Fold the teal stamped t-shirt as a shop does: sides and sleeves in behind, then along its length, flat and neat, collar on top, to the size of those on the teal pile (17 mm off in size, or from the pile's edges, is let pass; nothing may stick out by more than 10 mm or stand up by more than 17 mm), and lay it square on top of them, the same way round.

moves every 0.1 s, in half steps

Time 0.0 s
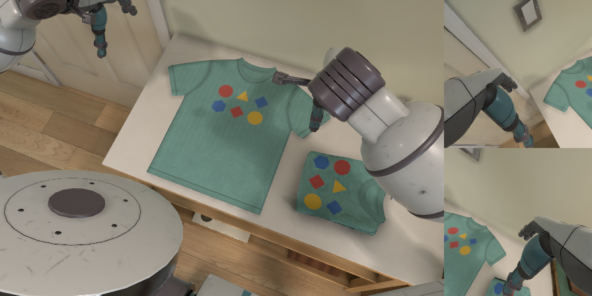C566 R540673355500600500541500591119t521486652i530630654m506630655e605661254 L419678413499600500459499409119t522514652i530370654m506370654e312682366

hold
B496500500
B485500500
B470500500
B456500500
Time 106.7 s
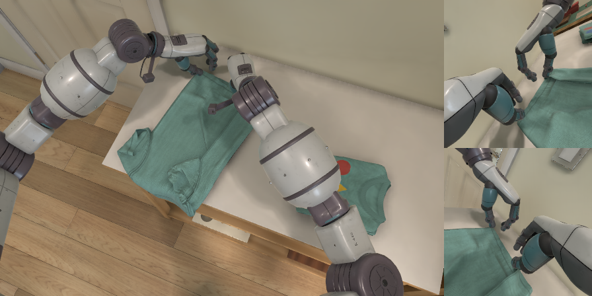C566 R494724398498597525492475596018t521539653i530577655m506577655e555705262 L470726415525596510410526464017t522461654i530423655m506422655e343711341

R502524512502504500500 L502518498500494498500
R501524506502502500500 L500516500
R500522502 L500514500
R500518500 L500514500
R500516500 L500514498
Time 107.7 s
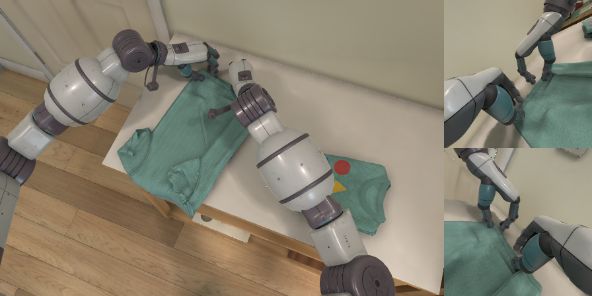C566 R494733399498596527495473596017t521539653i530577655m506577655e553710261 L470733414525596511412527462017t522461654i530423655m506422655e342715339

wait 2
Rt500499500
hold
R500502500 L500502500
L502504500
R500504500
L502504500
L500504502
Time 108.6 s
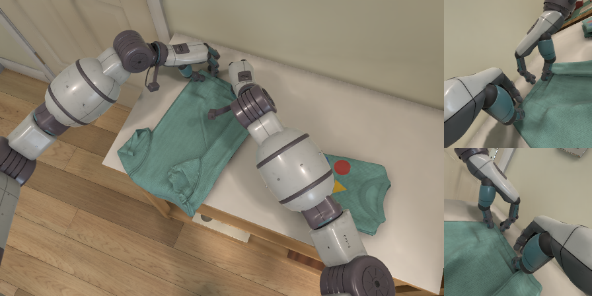C566 R494733399498596527495473596017t521539653i530577655m506577655e553710261 L470733414525596511412527462017t522460654i530423655m506422655e342715339

L500506502t500501500
hold
Rt500498500
Lt499502500
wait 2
R501504504 Lt499502500
R501504506t501497501 L499504504500498500500t499503500
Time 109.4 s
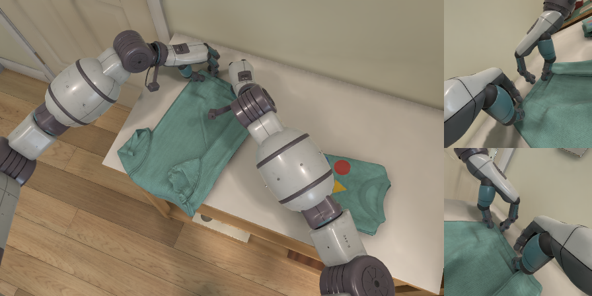C566 R494733399498596527495473596018t521539653i530577655m506577655e553710261 L470733415525596511412527462017t522461653i530423655m506422655e342715339

R501504508500498500500 L499504506
R499504510 L499504508
R498504514500498500500t500499501 L499504510500498500500
R500502516502498500500 L498504512
R500502516502498500500 L498506512500498498500
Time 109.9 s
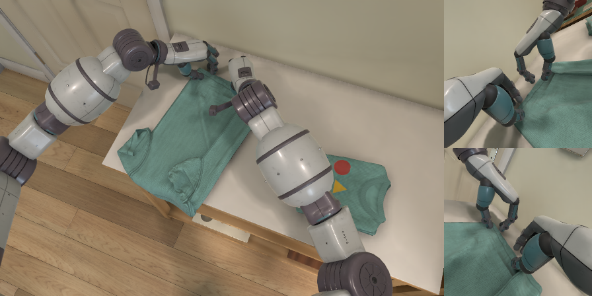C566 R494733402498596527493473596019t522537654i530577655m506577655e551710263 L469733417525596511412527460018t522461653i530423655m506422655e343715339

R500502516500496500500 L498504512500498498500t499502501
R499502518t500501500 L497504510500498500500
R499500518502498500500 L496504512500498500500
R500500516502498500500 L498506512500496500500
R500500516 L498504512
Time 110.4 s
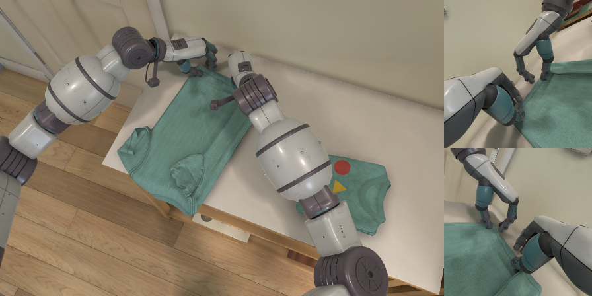C566 R494733406497596527491473596018t522538654i530577655m506577655e550709266 L469733419525596512414528458018t522461653i530423655m506422655e343715339

R500500516500498500500 L496504512500498500500
R500502516500496500500t499501499 L496504512500498500500t498502501
R500502516 L497504510500498500500
R500502516500498500500 L499504510500498500500
R500502514 L499504510
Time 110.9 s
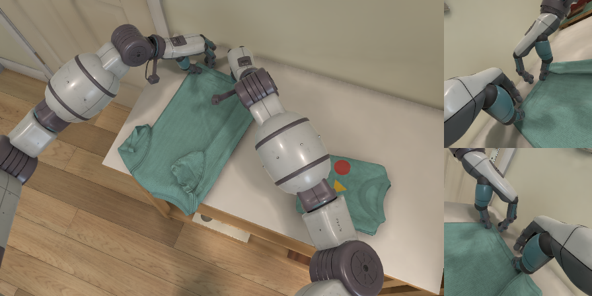C566 R494733410497596526488473596018t521539653i530577655m506577655e547708269 L468733422525596512414527456018t521461654i530423655m506422655e343714340

R500504512 L499506508502498500500
R499504510 L497506506
R499504508502498500500 L497504504
Lt499503500
R502504500500500500500t501499501
hold
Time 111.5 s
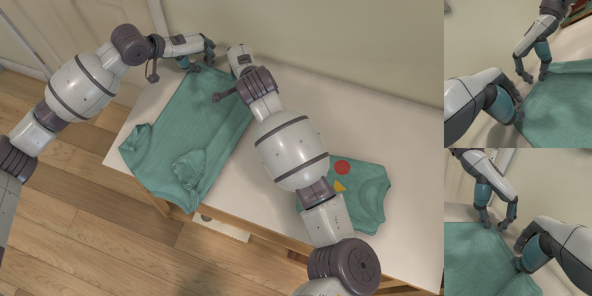C566 R494733412496596527488473595017t521540653i530577655m506577655e546708270 L467733423524596513415528456019t521462653i530423655m506422655e343714340

Lt499502500
hold
Rt500498500
L500502502t500502500
Rt500497500 L500498502
L500490500498502500500
L500484500498504500500
L498478500500506502500t500499500
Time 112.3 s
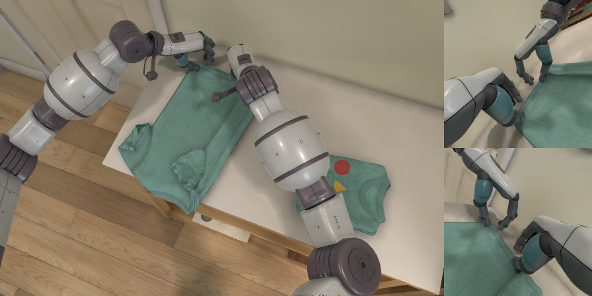C566 R494733412496596527488473595017t521539653i530577655m506577655e546707270 L467731423524596512414527457020t521463653i530423655m506422655e344713340

L496476497500508502500t501498500
L492472497498510502500
Rt500497501 L489472494498512502500
L482472485500518500500
L474472474500522500500
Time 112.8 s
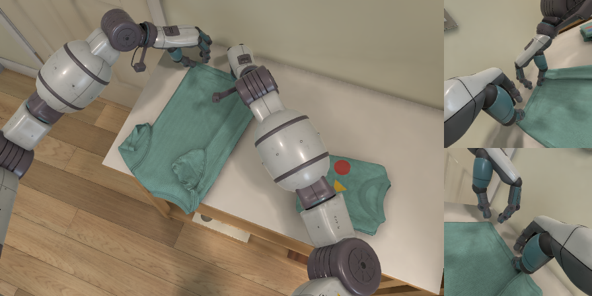C566 R494733412496596527488473595017t521539653i530577655m506577655e546707270 L464723420525597508409526469018t522461653i530423655m506422655e343710342

L463472464500524502500
L456472455500524502500
L452474444498524500500
L446476439498524500500
L445480437498526502500e447490486
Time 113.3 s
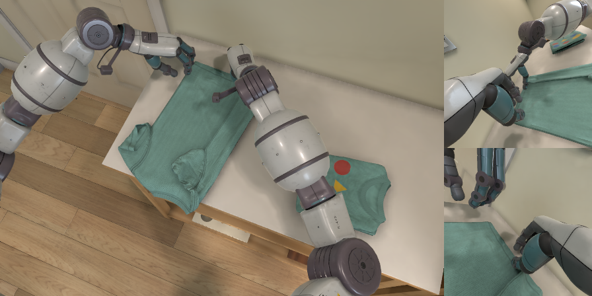C566 R494733412496596527488473595017t521539653i530577655m506577655e546707270 L451716406525597503404526490018t522461653i530423655m506422655e332708339

L447484435498526502500e448490484
Rt500496501 L451490436498524502500e454494483
L455494439498524502500e458496482
L456498441498522502500
L460500443498518500500
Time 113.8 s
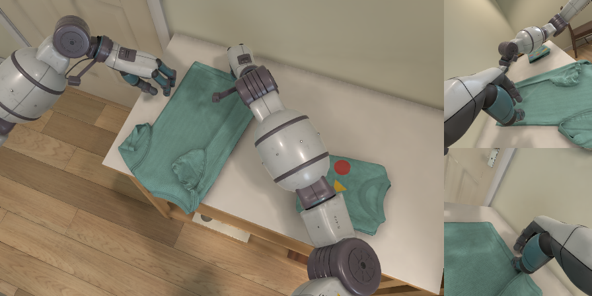C566 R494733412496596527488473595018t521539653i530577655m506577655e546708270 L439713388525597498404525510018t522461653i530423655m506422655e319707334

L460502443498516500500
L460504441498518500500
L462504442498518500500
L462506442498516502500
L464506442498516500500e457492475
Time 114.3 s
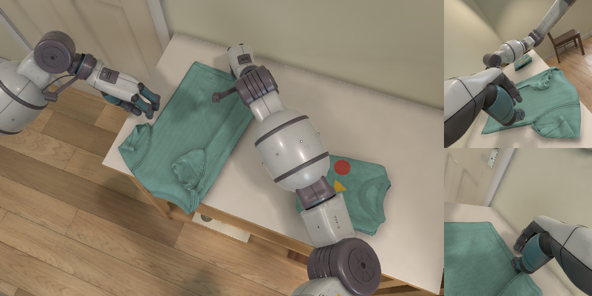C566 R494733412496596527488473595018t521539653i530577655m506577655e546708270 L429714372525597494407525525018t522461653i530423655m506422655e308707327

L466506444498514500500
L469510451498514500500
L474510458498512500500
L479508466498510502500
L484506471498508502500
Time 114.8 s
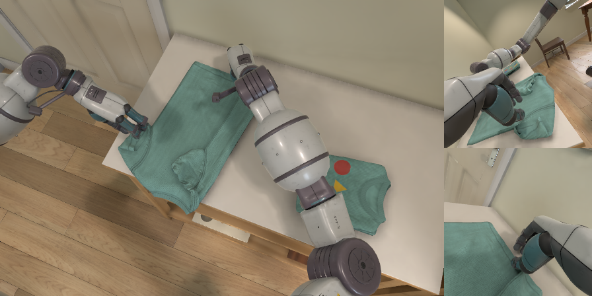C566 R494733412496596527488473595018t521538653i530577655m506577655e546708270 L422716360524597491410526535018t522461653i530423655m506422655e299705321

L489506480
L494504489498502500500
L497502493
Rt501497501
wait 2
Rt500497500
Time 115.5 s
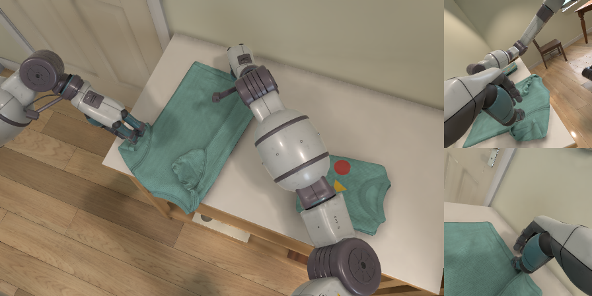C566 R494733412496596527488473595018t522539654i530577655m506577655e546708270 L420716358524596490410526536018t522461653i530423655m506422655e296705319

L504500499
L511500496500500498500
L520502489499500496500
L529502482497500493500
Rt500498501 L540502476497500491500e514512504
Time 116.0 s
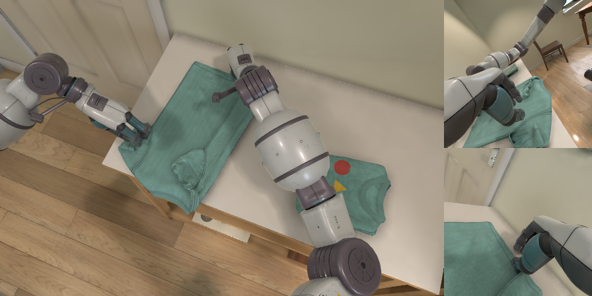C566 R494733412496596527488473595018t522538653i530577655m506577655e546708270 L425716355527596489411529536018t522461653i530423655m506422655e298707319

L549504469495498491500
L554504466496498489500
L556506464496498487500
L556506466496498487500
L553508468494498487500
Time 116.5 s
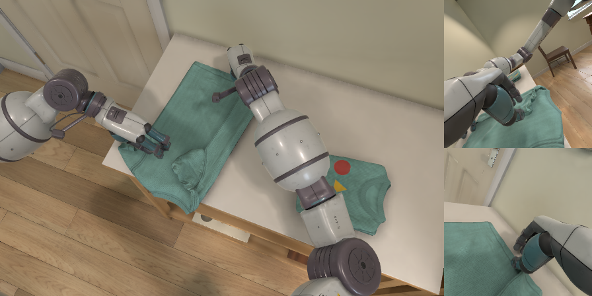C566 R494733412496596527488473595018t521539653i530577655m506577655e546708270 L440718346536592486414539533018t522461653i530423655m506422655e304714320

L549508471494498487500
L544508474496498487500
L544510474496498487500e519526497
L544510476498498490500
L544512476497498491500
